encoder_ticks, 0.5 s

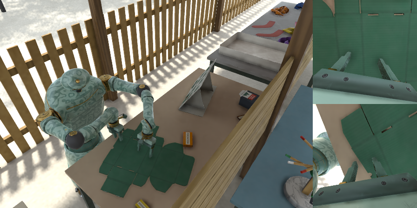R joints 120 9 -98 113 -118 97 -16, 431 23 36, 10 1 -100, 100 0 10, 44. L joints 115 15 -100 67 -97 86 -65, 650 31 36, 0 -26 -97, -100 -1 0, 80. Torso joints 140. Base. Camera 1260 -621 1178, -47 60 -65, 80 59 -3
3417,2150,931,3339,709,3152,1872,44,3356,2213,912,2807,943,3029,1308,80,140,0,0,2048

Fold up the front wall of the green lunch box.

3416,2150,930,3338,709,3152,1871,44,3355,2212,912,2805,943,3029,1306,80,140,2,-54,2105
